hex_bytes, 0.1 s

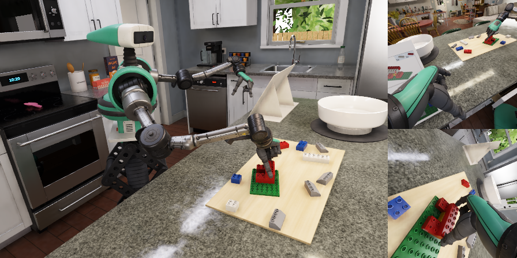R 238 495 844, 27 96 -10, 26 2 97, 63, tips 12 -7 124, 12 97 124, 7 45 62, -10 43 56, -22 42 51. L 245 386 1473, -32 87 -38, -75 1 66, 72, tips 15 12 123, 16 -106 124, 6 -43 75, -10 -40 67, -21 -39 59. Base. Camera 1468, -3 36 93, 100 7 0

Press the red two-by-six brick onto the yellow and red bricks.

7F98007E68008008007F4800800800800800800800800800800800800800800800800800800800800800406800800800800800800800800800800800800800800800800800800
